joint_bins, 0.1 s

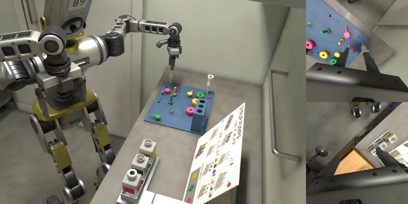R joints 144 41 -112 102 -48 98 -123, 364 -175 404, 0 0 -100, 0 100 0, 110. L joints 97 139 -91 113 -93 95 -152, 90 577 160, 0 0 -100, -81 59 -1, 47. Torso joints 378. Base. Camera 1006 -431 920, -58 55 -60, 67 74 5

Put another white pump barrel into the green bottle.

128 128 128 128 128 128 128 255 127 128 128 121 128 127 121 110 128 128 128 128
